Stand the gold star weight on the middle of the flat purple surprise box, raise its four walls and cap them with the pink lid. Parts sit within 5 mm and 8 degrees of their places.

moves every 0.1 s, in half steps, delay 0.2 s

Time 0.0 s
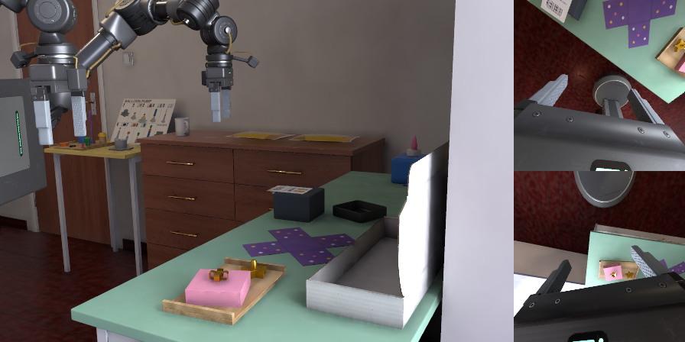C511 R412530484500600500515500599110e378446430 L476532588500600500485500401110e421460619

hold
B504500505
B514500517
B527501534
L509506505 B538502548
R511504506 B547502558
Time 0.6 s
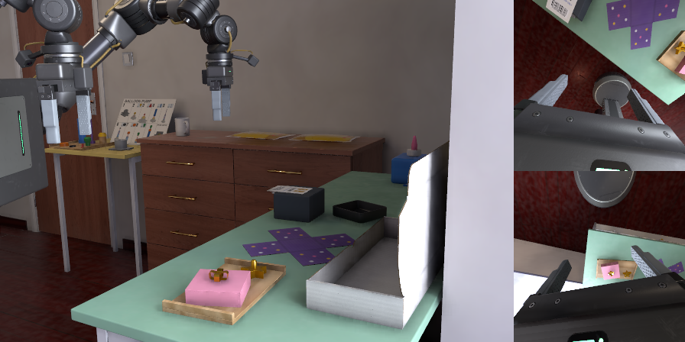C511 R420529487501600500510500600110e389446432 L478531595500600500490500401110e422460623

B552503564
L499500502 B553503567
R497498501 B551503564
B545502556
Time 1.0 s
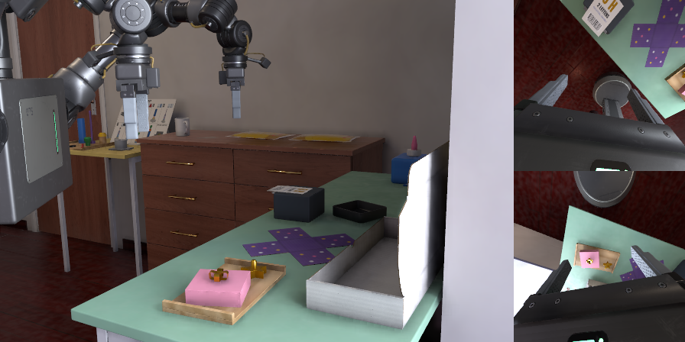C511 R450530505500600500491500600110e429446444 L486532621500600500509500400110e425460638

B536502545
L497498497 B524501530
B511501512
R492496493 L494494492
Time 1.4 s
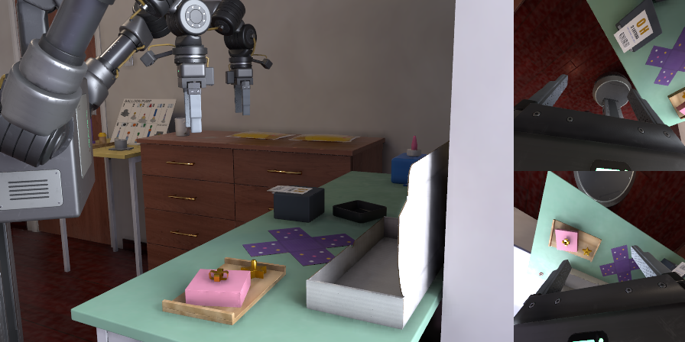C511 R469530521500600499477500597110e456446458 L489532642499600500523500403110e425460649

hold
hold
hold
hold
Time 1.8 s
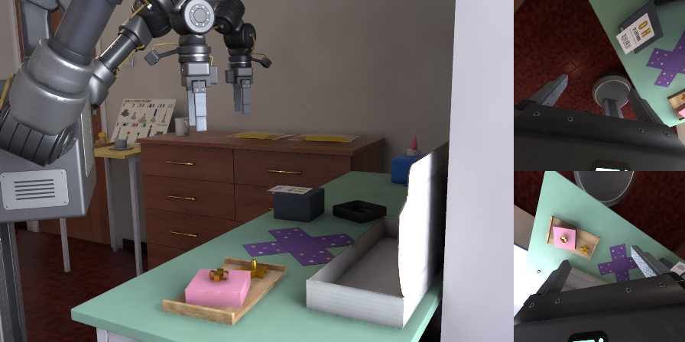C511 R468530520500600500477500597110e456446458 L488531641500600500523500403110e426460649

hold
hold
hold
hold
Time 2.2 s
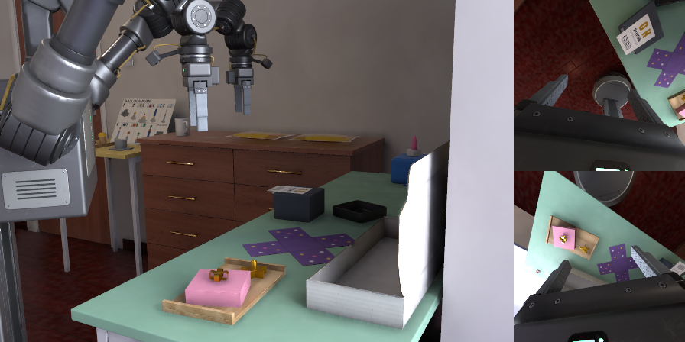C511 R468530521500600500477500597110e456446458 L488532641500600500523500403110e426460649

R500500500
R500502500500502500495
R506512496500516500500
R514528490500532500495
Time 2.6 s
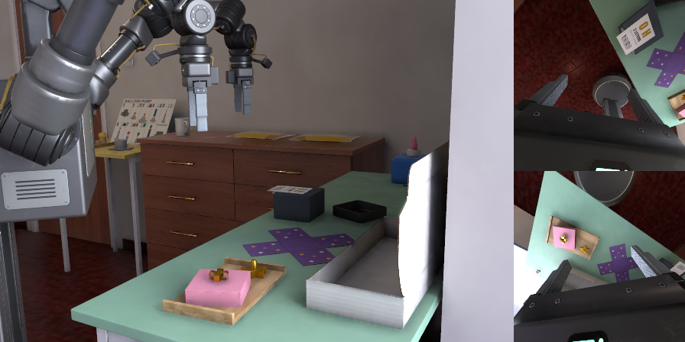C511 R468530521500600500477500597106e456446457 L488532641500600500523500403110e426460649

R522544484500550500500
R528556480500564500495
R531562479500572500500e538532494
R531562479500572500495e536532493
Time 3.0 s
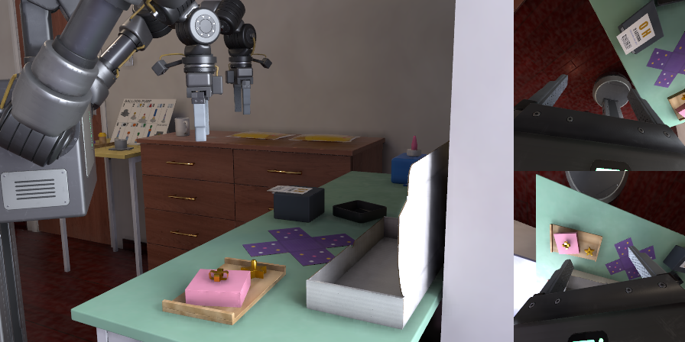C511 R472538518500600500508500600096e462450457 L488532641500600500523500403110e426460649

R531560479500572500500e536532493
R529558478500572500495e537536492
R531556479500572500500e532536492
R531554479500572500495
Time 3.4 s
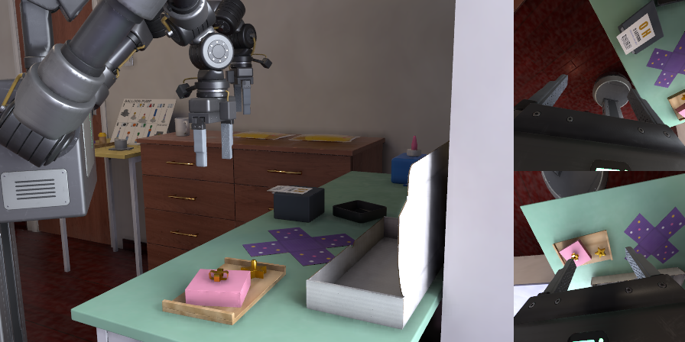C511 R478550514500600500555500584086e470457455 L488532641500600500523500403110e426460649

R531550479501572498500
R531546479499572497495
R531544479500572500500
R529544478500572500495e522530491
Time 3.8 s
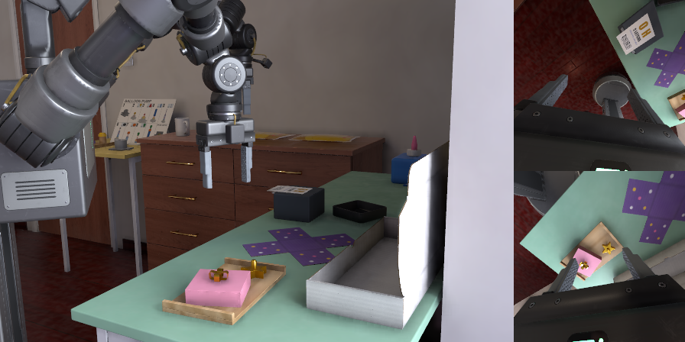C511 R485560510500600500588500547076e476465453 L488532641500600500523500403110e426460649

R531548479500572500500
R531554479501572498495
R531566479500572500500
R529574478500570500495
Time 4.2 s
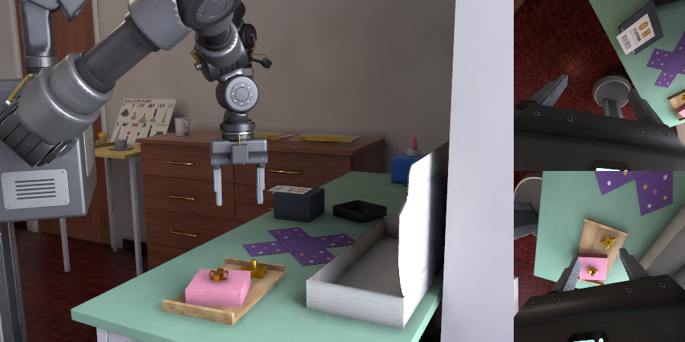C511 R491570506500600500600500499066e481472451 L488532641500600500523500403110e426460649

R525574483500558500500e536570489
R517564487499544497495e530564491
R509540493499526497500e518540496
R503516497501510498495
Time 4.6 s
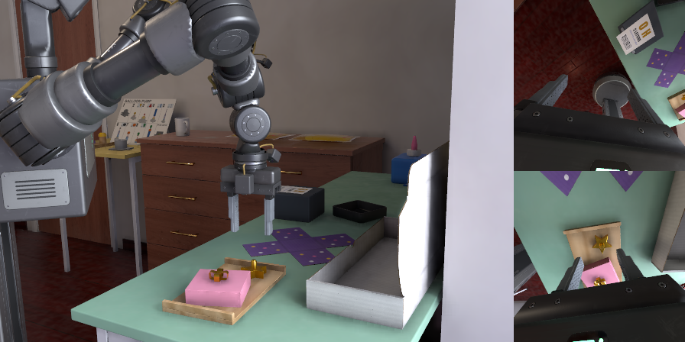C511 R496584502499600500591500459056e487485449 L489532641500600500523500403110e426460649

hold
R500500500500500500495
R500500500
R500502500500500500496
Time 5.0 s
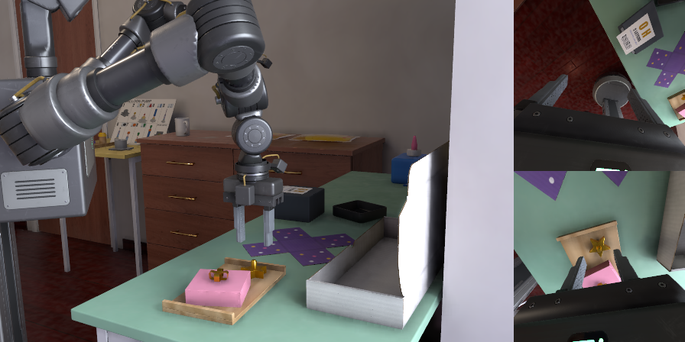C511 R496586502500600500589500454046e488487449 L488532641500600500523500403110e426460649

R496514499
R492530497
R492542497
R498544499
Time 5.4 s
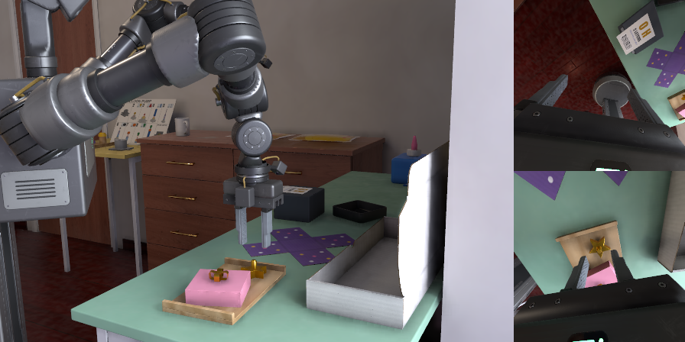C511 R495589502500600500589500454042e489489449 L488532641500600500523500403110e426460649

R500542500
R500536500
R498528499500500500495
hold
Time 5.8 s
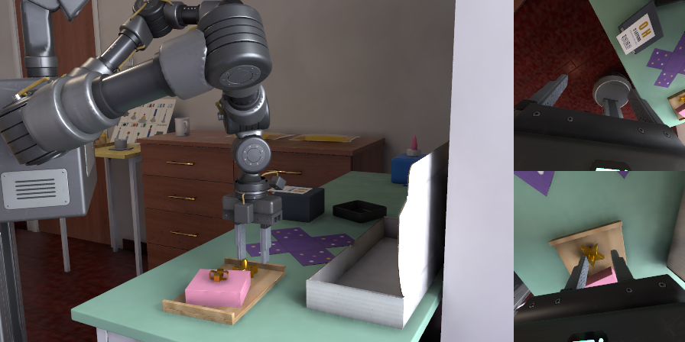C511 R495595502500600500589500454041e491493450 L488532641500600500523500403110e426460649

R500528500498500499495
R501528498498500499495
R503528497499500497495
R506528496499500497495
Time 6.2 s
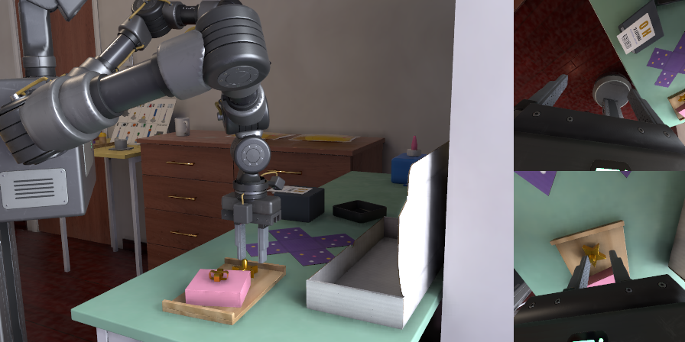C511 R494595502499600500589501455034e491494450 L488532641500600500523500403110e426460649

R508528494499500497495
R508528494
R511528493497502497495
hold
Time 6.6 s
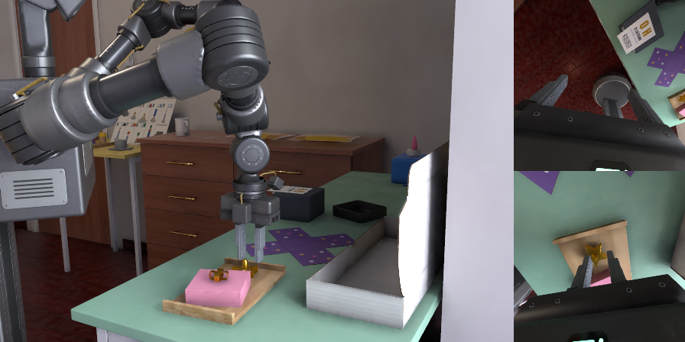C511 R494595503498600501589502455027e491494450 L487532642500600500523500403110e426460649

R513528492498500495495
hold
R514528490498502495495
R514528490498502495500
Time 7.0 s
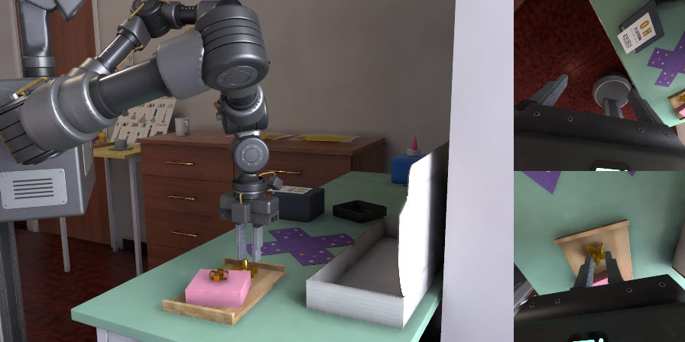C511 R493595503498600501590502456021e491494450 L487531642500600500523500403110e426460649

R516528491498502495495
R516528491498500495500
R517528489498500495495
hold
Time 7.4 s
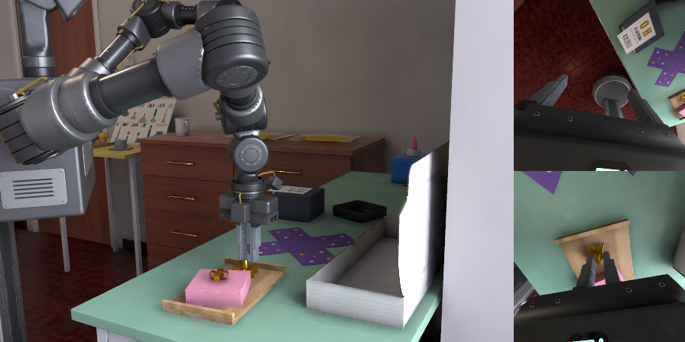C511 R493595503498600501589502455016e491494450 L487531642500600500523500403110e426460649

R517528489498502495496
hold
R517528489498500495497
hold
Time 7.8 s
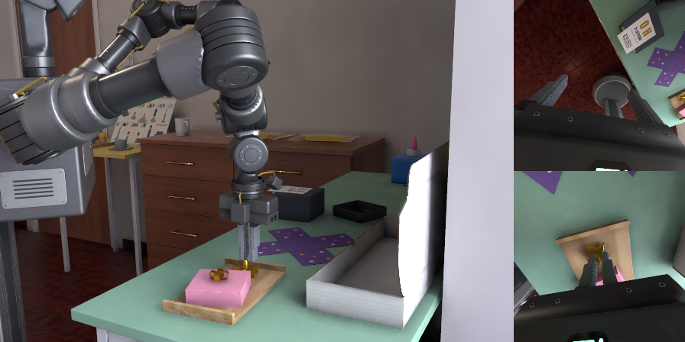C511 R493595503498600501589502455011e491494450 L487531642500600500523500403110e426460649

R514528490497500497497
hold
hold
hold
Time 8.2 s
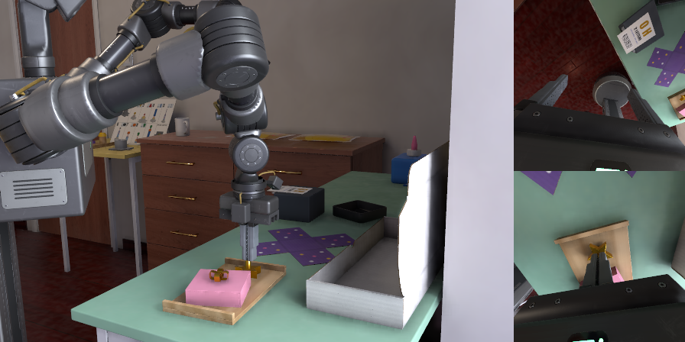C511 R493595503498600501589502455002e491494450 L487531642500600500523500403110e426460649

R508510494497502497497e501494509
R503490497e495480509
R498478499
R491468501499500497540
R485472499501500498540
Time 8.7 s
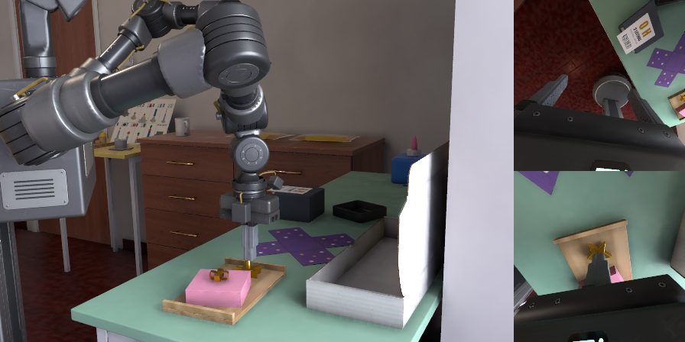C511 R494594503499600500589501454000e490491451 L489532641500600500523500403110e426460649

R485482499501500498540
R492494499500500500530
hold
R500500500
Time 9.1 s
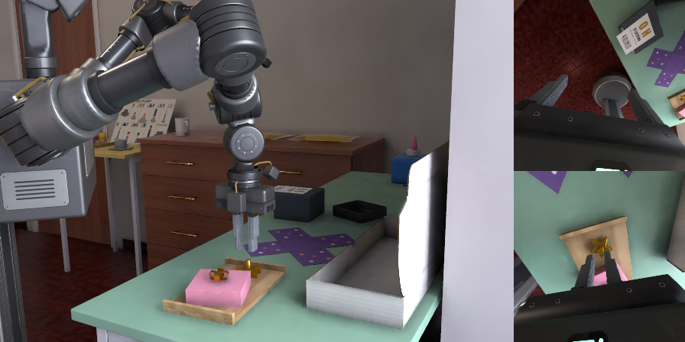C511 R491589503500600500589500454033e489488450 L488531641500600500523500403110e426460649

hold
hold
hold
hold
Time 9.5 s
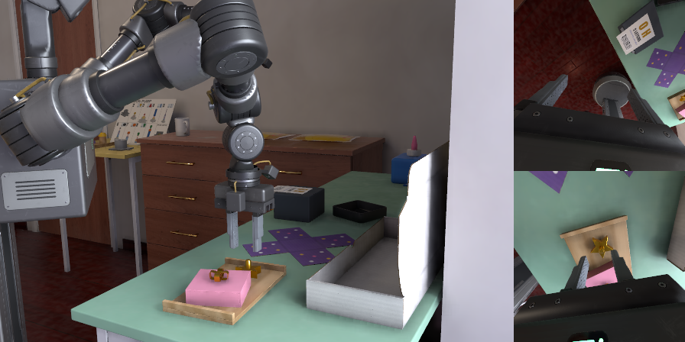C511 R492589503500600500589500454042e489488450 L488532641500600500523500403110e426460649

R501520498
R501538498
R503548499
R504544499
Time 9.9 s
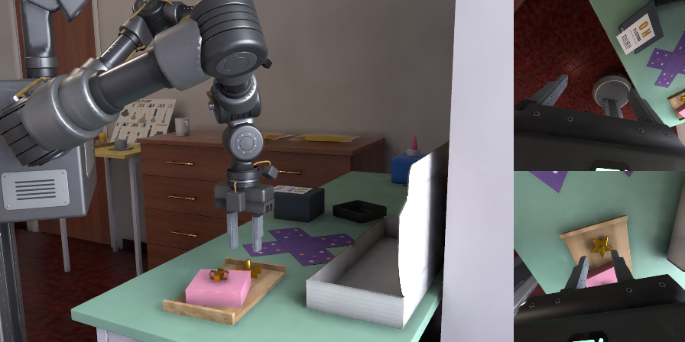C511 R491591502500600500589500454042e490491450 L488532641500600500523500403110e426460649

R503528499
hold
hold
R498500499500500500495
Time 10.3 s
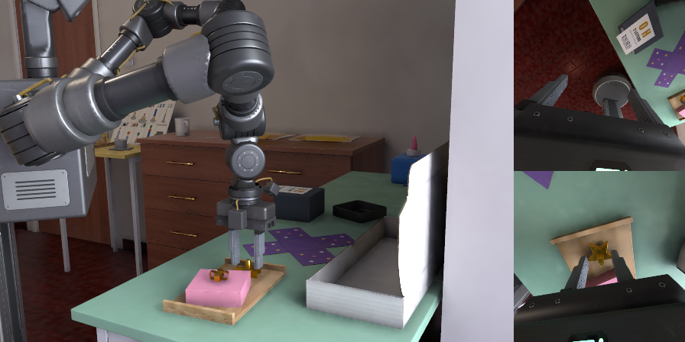C511 R492599502500600500589500454042e492496451 L489532641500600500523500403110e426460649

hold
R500500500
hold
R500500500500500500495
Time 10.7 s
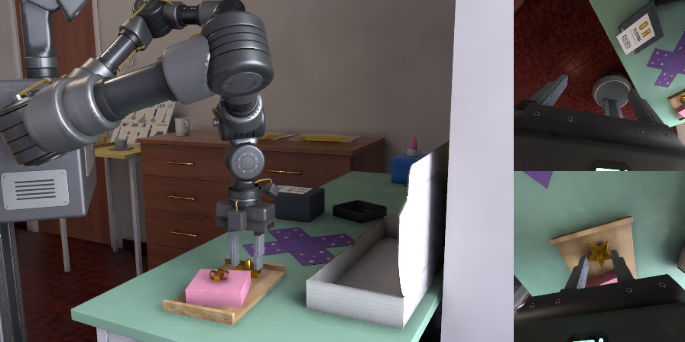C511 R492598502500600500589500454041e492496451 L488532641500600500523500403110e426460649

hold
R500500500500500500495
hold
R500500500500500500495
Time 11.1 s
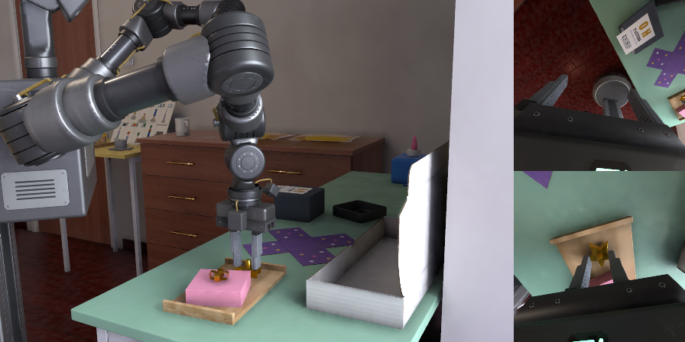C511 R492598502500600500589500454027e492496451 L488532641500600500523500403110e426460649

hold
R500500500500500500495
hold
R500500500500500500495
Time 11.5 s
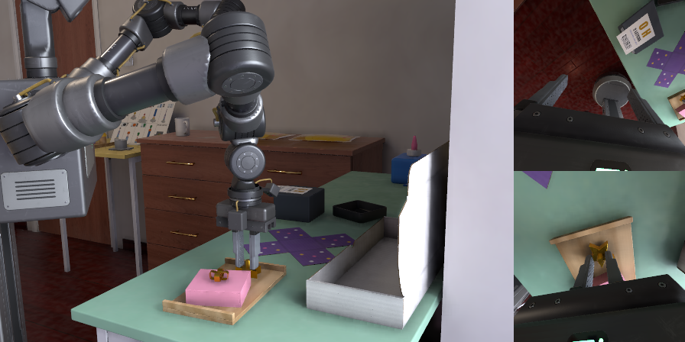C511 R492598502500600500589500454017e492496451 L488532641500600500523500403110e426460649

hold
R498500499500500500497
hold
R500500500500500500497
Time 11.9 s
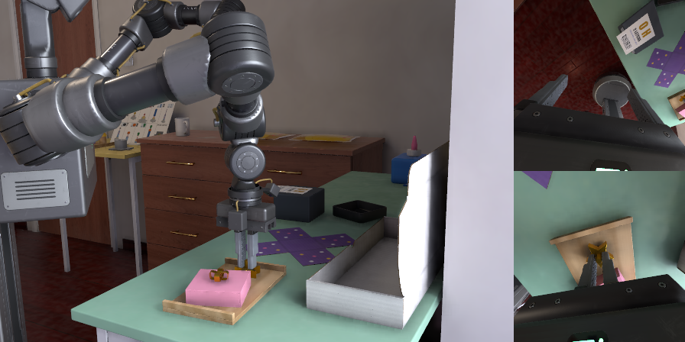C511 R492598502500600500589500454011e492496451 L488532641500600500523500403110e426460649

R500500500
hold
R500500500500500500497
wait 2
R499474502 L506514487500512500495
R502448505500504500500e484454497 L514528471500524500500
R515426524501522498500 L520546454500538500500
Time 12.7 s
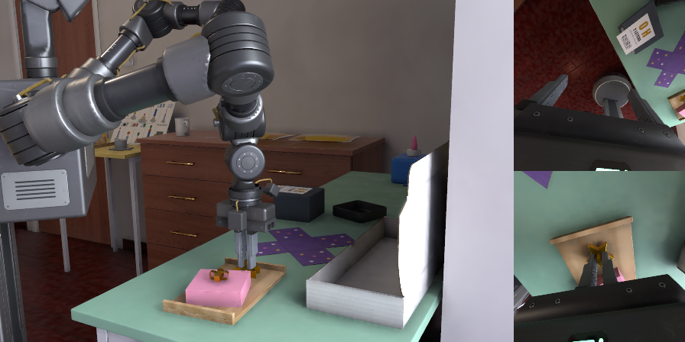C511 R492598502500600500589500454011e492496451 L488532641500600500523500403110e426460649

R527422543500540500500 L526556443500548500500
R537432559500556500500 L530566438500554500500
R542448568500564500500 L533568435500556500500
R543468570500568500500 L533568435498556499500
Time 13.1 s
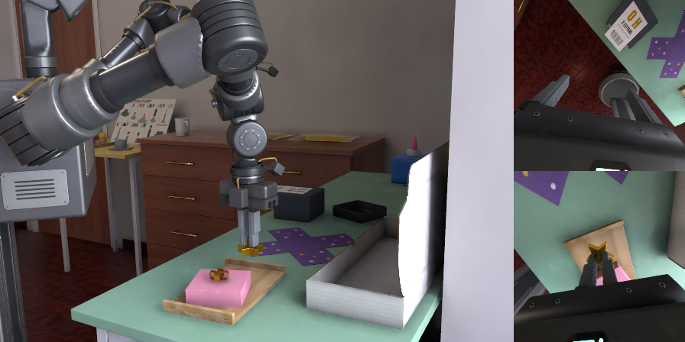C511 R495584508500600500579500439011e489485455 L493541632500600500495500400105e433464646

R543482572500566500500 L531566435498558499500e551538475
R543496570500566500500 L531566435500558500500
R545506571500568500500 L533568435500556500500e552546467
R543516570500568500500 L534568433498556499500e550550465
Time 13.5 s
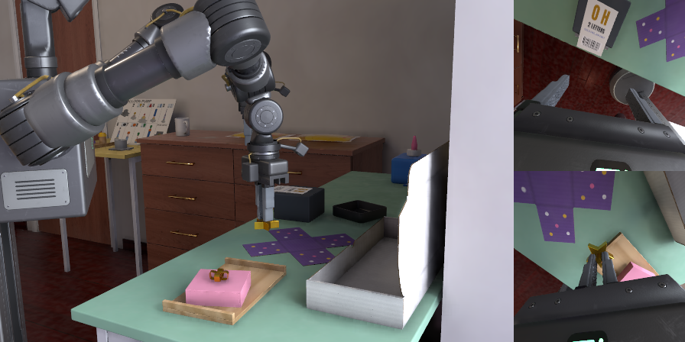C511 R504578522500600500544500410011e491485468 L499555619499600500457500410105e443471640

R543524570500568500500 L532568433498556499500e548546459
R542530569500566500500 L531566435501556498500
R543534570501566498500 L530564436501556498500
R543538570499566497500 L530564436501556498500
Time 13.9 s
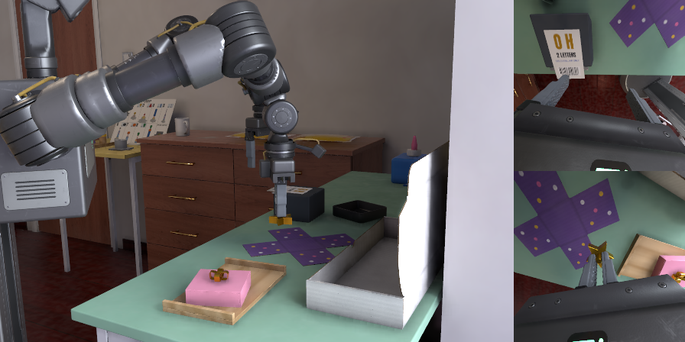C511 R513582536499600500498500400011e493492483 L506569606499600500426499433105e453480631

R542538568499564497500 L529560440498550499500e538550452
R535532559501554498500 L523550451498540499500e530546462
R525524543501540498500 L516536465500530500500
R514514522501520498500 L508516482501516498500
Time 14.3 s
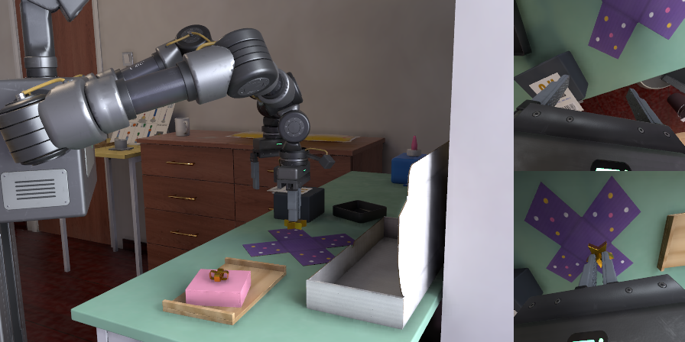C511 R521589550500600500455499411011e493502500 L512581593499600500407499464105e461489621

R504504506 L501504492
hold
L500500500500500500500
R500500500500500500500
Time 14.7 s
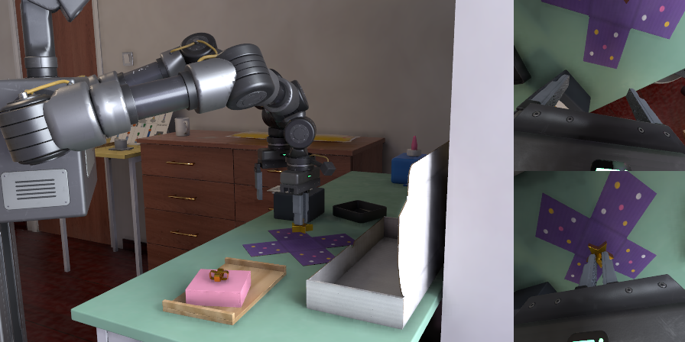C511 R524591554500600500443500418011e493504503 L513584590500600500403500474105e462491619

L500500500
R500508500
R500524500
R502540501500498500500
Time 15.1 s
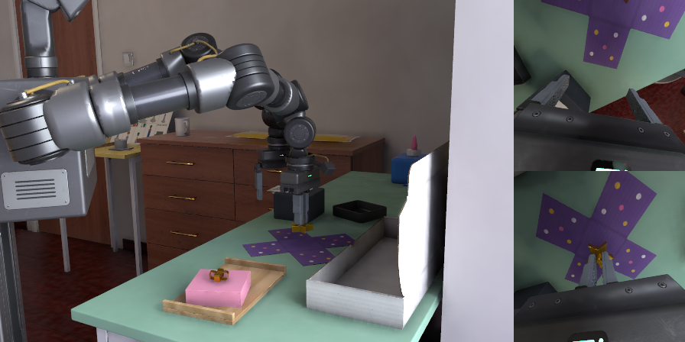C511 R524592554500600500443500418011e493505503 L514584590500600500403500474105e462491619

R502546501
R500536500
R499516502
R497504501500500500519
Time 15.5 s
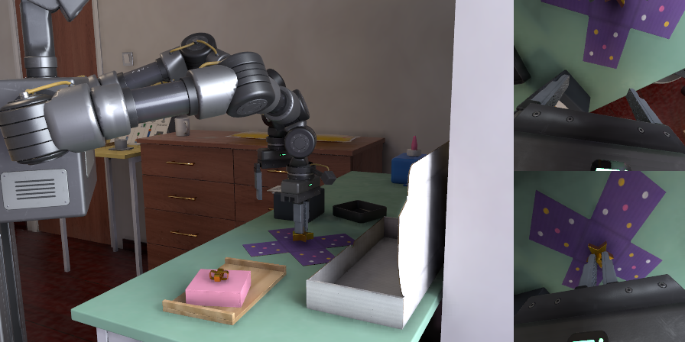C511 R524599554500600500444500417011e493510504 L514584590500600500403500474105e462491619

hold
hold
hold
R500498500
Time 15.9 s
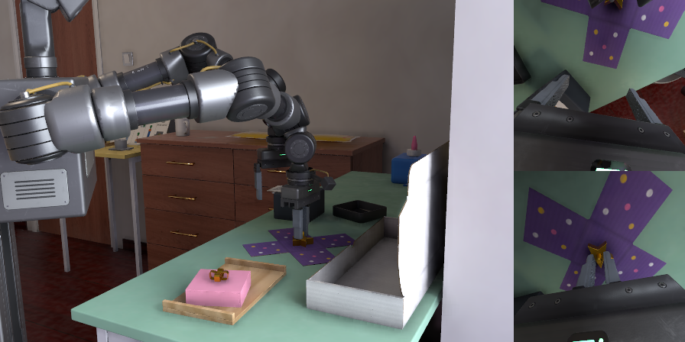C511 R524600554500600500444500417029e493510504 L513584590500600500403500474105e462491619

hold
hold
hold
R503472491500506500540 L501508498
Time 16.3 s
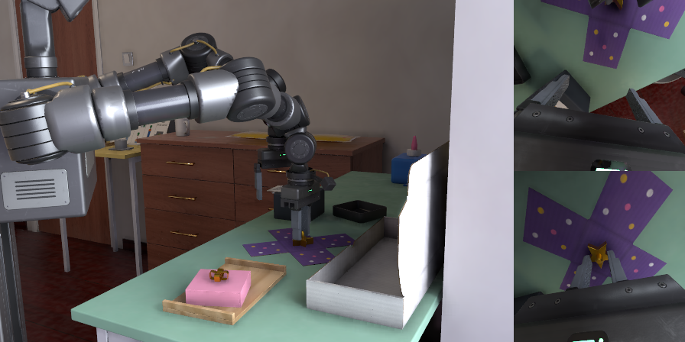C511 R524600554500600500444500417030e493510504 L513584590500600500403500474105e462491619

R508450475500514500540e501460473 L501516496
R517456438501536498540 L503524492
R526482401498558499540 L504528489500498500500
R533500380498572499540e520500399 L504530489
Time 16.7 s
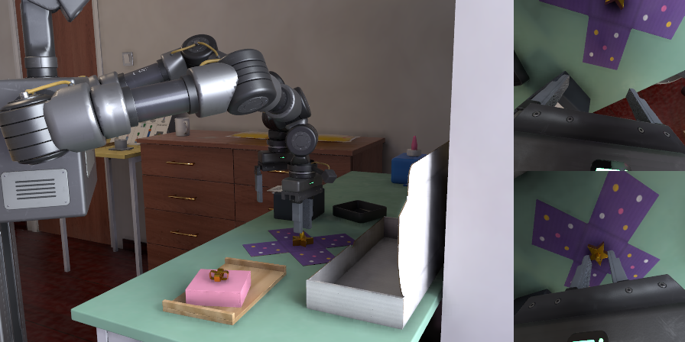C511 R525593549500600500435500424045e494505499 L514587590500600500403500474105e463493618

R536504379498574499540e512494403 L504530489
R528504400498562499531e506494422 L503524492
R520500424498546499500 L499516496
R511500457498526499500 L501508498
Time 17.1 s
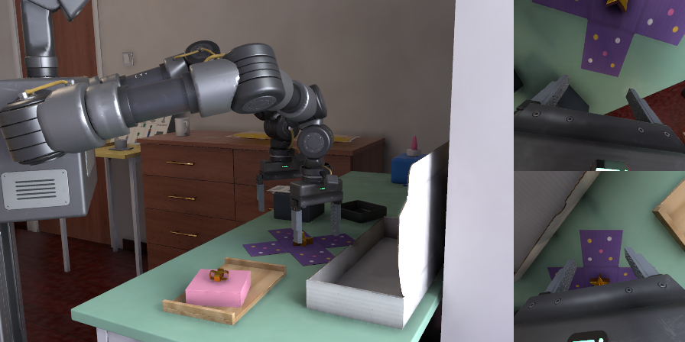C511 R532594526501600499407500462103e497505480 L515593587500600500404500473105e464497616

hold
hold
hold
hold
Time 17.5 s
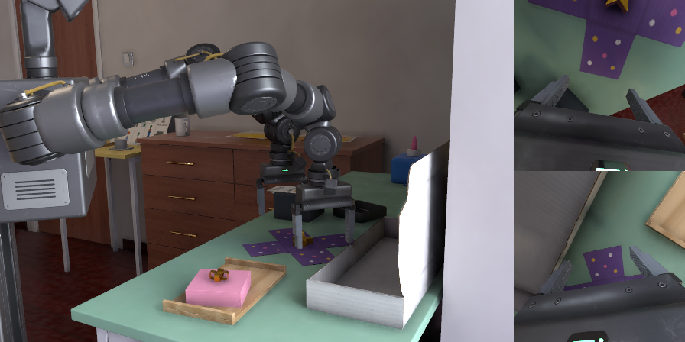C511 R533594521501600498404500473105e497505476 L515594587500600500404500473105e465498616

R498516499500500500497 L500514500500500500497
R499532497 L500530500e508534507
R501542498 L500542500
R502542501 L502542501
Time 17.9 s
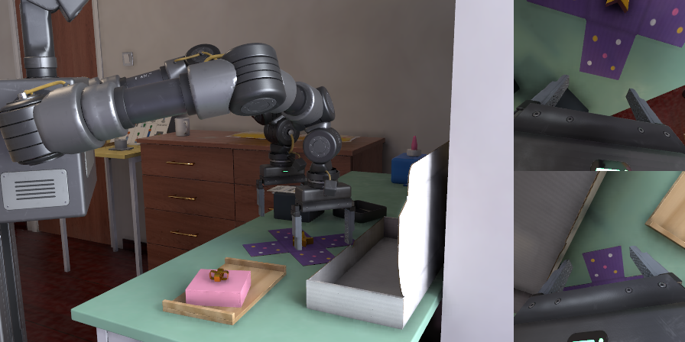C511 R533597520501600498404500473104e498507476 L515597587500600500404500473102e465501616

R500540500 L501540498
R496534499 L499536497
R498522499 L500522500
L500510500
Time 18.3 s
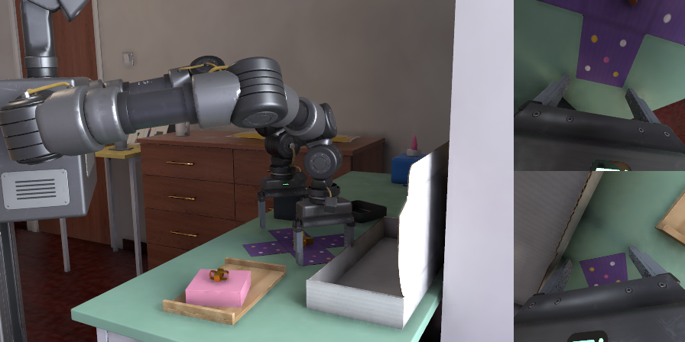C511 R533605520501600498404500473102e499512476 L515605587500600500404500473102e467507616

hold
hold
R500508500500500500497 L500506500500500500497
hold
hold
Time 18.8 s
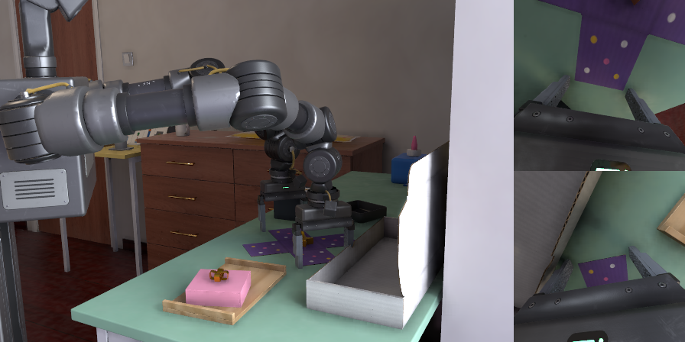C511 R533605520501600498404500473102e499512476 L515605587500600500404500473102e467508616

L500506500500500500497
R500508500500500500497
L500506500500500500497
R500508500500500500497
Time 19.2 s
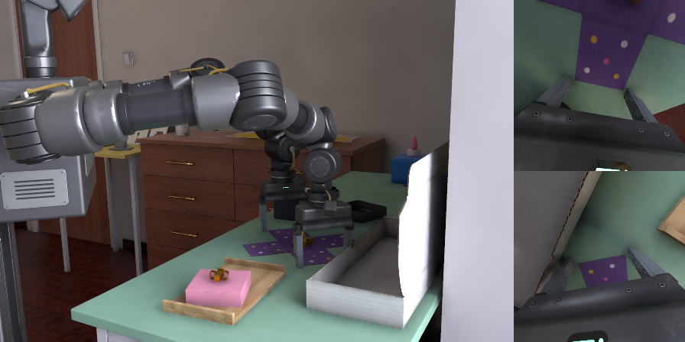C511 R533605520501600498404500473097e499512476 L515605587500600500404500473095e467508616

L500506500500500500497
R502508501500500500497
L500506500500500500497
R502508501500500500497
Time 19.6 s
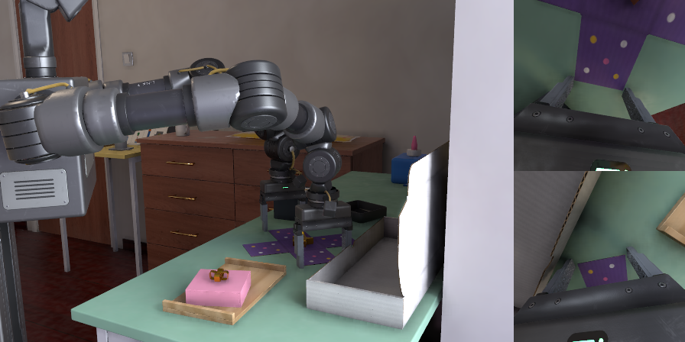C511 R533605520501600499404500473093e499512476 L515605587500600500404500473089e467508616

L500506500500500500497
R502508501500500500497
hold
R500508500498500499497
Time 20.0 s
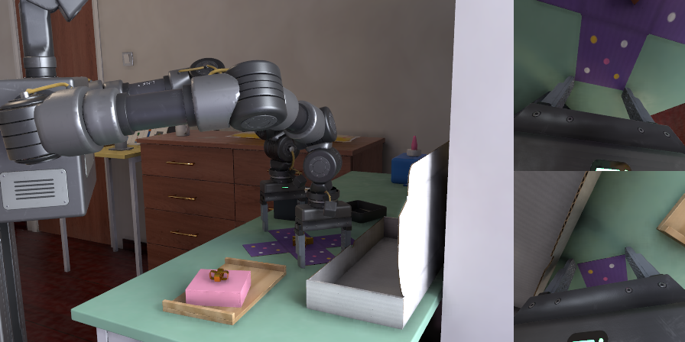C511 R533605520501600499404500473087e499512476 L515605587500600500404500473087e467508616

hold
hold
hold
R500500500500500500496 L502500501500500500496
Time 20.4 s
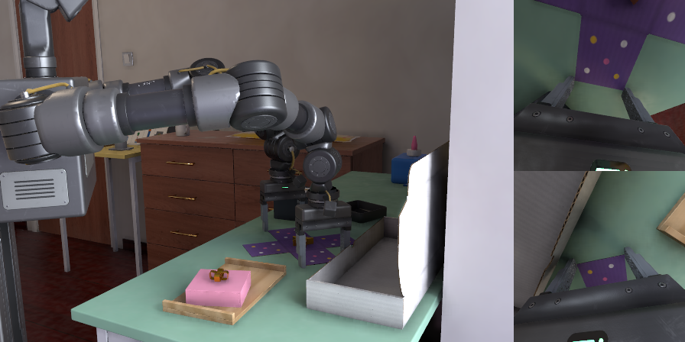C511 R533605520501600498404500473087e499512476 L515605587500600500404500473087e467508616

R499494502500500500509 L502494501500500500509
R501486503 L501486498
R501478504 L499480497
R500474506500498500500 L498476495500498500500
R504474508500494500500 L494474492500494500500
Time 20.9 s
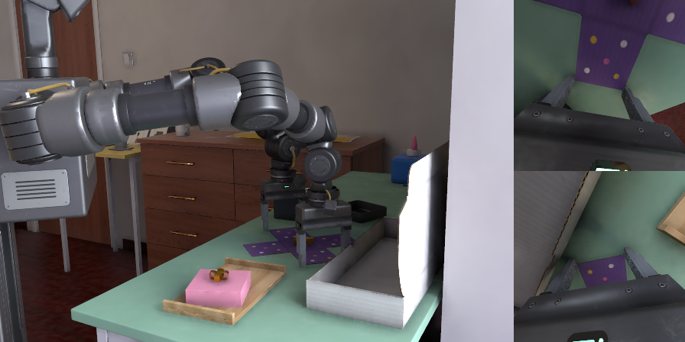C511 R533603520501600498404500473087e499511476 L515604587500600500404500473087e467506616

R511472512502488501500 L490470486500488500500
R514472515502484501500 L486472485498484499500
R511480512 L489480488
R504490508
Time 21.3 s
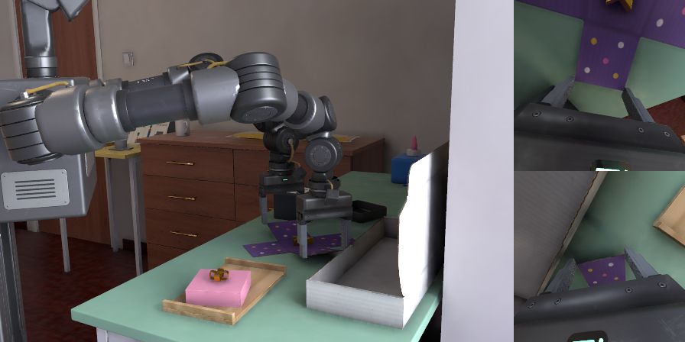C511 R535598522501600498405500468087e498508479 L513598585500600501405500468087e466503617

R501498503500500500500
hold
hold
R504492506500494500500 L496492494500496500500
